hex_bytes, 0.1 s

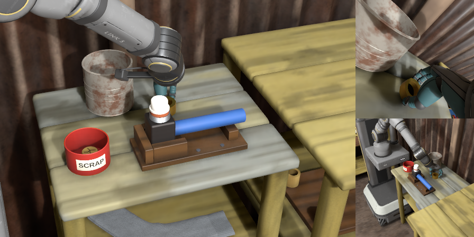R -19 650 941, 0 100 0, 15 0 99, 37, tips 12 14 105, 20 64 106, 4 62 105. Base. Camera 666, 1 59 81, 100 -1 0

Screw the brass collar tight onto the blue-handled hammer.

8037FB7938018007D5B94800800800800800800800800800800800800
